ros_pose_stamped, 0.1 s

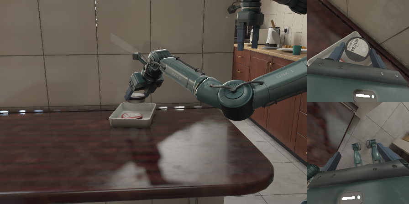R 415 36 1077, 0 0 -100, 0 -100 0, 110. L 705 321 902, 69 -18 -70, -25 -97 1, 75. Camera -50 1094 1165, 64 -73 -26, -75 -66 -1
right_pose: {position: {x: 0.4148, y: 0.0360, z: 1.0770}, orientation: {x: -1.000, y: 0.000, z: 0.000, w: 0.000}}
right_gripper: {position: 0.1100}
left_pose: {position: {x: 0.7052, y: 0.3212, z: 0.9020}, orientation: {x: 0.915, y: -0.116, z: 0.382, w: 0.053}}
left_gripper: {position: 0.0746}

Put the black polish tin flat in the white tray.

right_pose: {position: {x: 0.4148, y: 0.0361, z: 1.0770}, orientation: {x: -1.000, y: 0.000, z: 0.000, w: 0.000}}
left_pose: {position: {x: 0.7045, y: 0.3220, z: 0.8950}, orientation: {x: 0.915, y: -0.115, z: 0.382, w: 0.053}}
left_gripper: {position: 0.0651}
